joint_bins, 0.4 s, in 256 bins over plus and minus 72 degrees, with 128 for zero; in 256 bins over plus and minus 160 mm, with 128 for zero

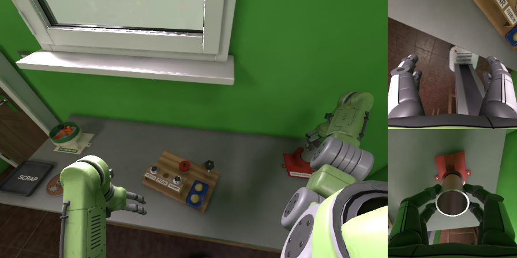R joints 52 42 43 10 140 118 -154, 442 -668 190, 0 0 -100, -48 -88 0, 39, tips 19 -27 146, 18 28 146, -18 29 146, -18 -29 146. L joints -3 -61 94 84 109 161 -158, 343 181 202, 0 0 -100, 0 -100 0, 126, tips 18 74 147, 18 -74 147, -18 -74 147, -18 74 147. Torso joints 802. Base. Camera 111 -20 809, 67 -15 -73, -22 -98 0

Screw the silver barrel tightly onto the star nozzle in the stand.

128 128 124 134 127 130 127 48 128 128 128 128 128 128 128 128 128 128 128 128 128 126 131 127 129 127 129 255 128 128 128 128 128 128 128 128 128 128 128 128 125 128 128 128
